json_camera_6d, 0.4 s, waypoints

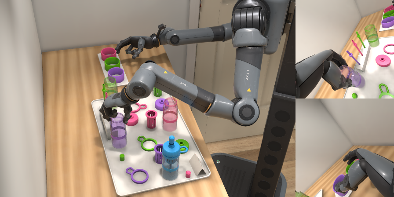R -96 -205 1940, -57 70 -44, -81 -37 45, 75, tips 17 1 123, 28 93 125, 6 93 125, -13 40 67. L -107 69 1533, 0 77 64, 92 24 -30, 40, tips 17 -18 124, 26 -72 125, 6 -76 125, -13 -41 59. Camera 1183, 0 -77 -64
{"right": {"position": [-0.096, -0.205, 1.940], "rotation": [-0.150, -0.614, -0.775, -0.810, -0.374, 0.453], "gripper": 0.075, "thumb": [0.017, 0.001, 0.123], "index": [0.028, 0.093, 0.125], "middle": [0.006, 0.093, 0.125], "ring": [-0.013, 0.040, 0.067]}, "left": {"position": [-0.107, 0.069, 1.533], "rotation": [0.384, -0.587, 0.713, 0.923, 0.242, -0.298], "gripper": 0.040, "thumb": [0.017, -0.018, 0.124], "index": [0.026, -0.072, 0.125], "middle": [0.006, -0.076, 0.125], "ring": [-0.013, -0.041, 0.059]}}

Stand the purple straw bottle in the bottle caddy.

{"right": {"position": [-0.095, -0.205, 1.940], "rotation": [-0.150, -0.614, -0.775, -0.810, -0.373, 0.453], "gripper": 0.075, "thumb": [0.017, 0.001, 0.123], "index": [0.028, 0.092, 0.125], "middle": [0.006, 0.093, 0.125], "ring": [-0.013, 0.040, 0.067]}, "left": {"position": [-0.107, 0.015, 1.488], "rotation": [0.389, -0.589, 0.709, 0.921, 0.247, -0.300], "gripper": 0.025, "thumb": [0.018, -0.032, 0.122], "index": [0.025, -0.066, 0.124], "middle": [0.006, -0.066, 0.123], "ring": [-0.013, -0.043, 0.056]}}
